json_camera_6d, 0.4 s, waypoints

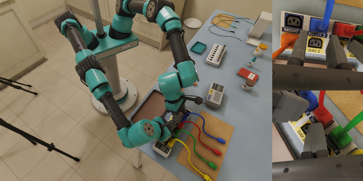R 165 166 702, 75 4 66, 44 72 -53, 0. L 205 107 724, 39 73 57, -57 67 -47, 35. Camera 1554, 0 -59 -81
{"right": {"position": [0.165, 0.166, 0.702], "rotation": [0.500, -0.688, -0.526, 0.436, 0.725, -0.534], "gripper": 0.000}, "left": {"position": [0.205, 0.107, 0.724], "rotation": [0.728, 0.139, -0.672, -0.567, 0.673, -0.475], "gripper": 0.035}}

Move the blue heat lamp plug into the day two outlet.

{"right": {"position": [0.166, 0.174, 0.719], "rotation": [0.516, -0.681, -0.520, 0.439, 0.731, -0.522], "gripper": 0.000}, "left": {"position": [0.226, 0.129, 0.726], "rotation": [0.727, 0.139, -0.672, -0.567, 0.673, -0.475], "gripper": 0.035}}
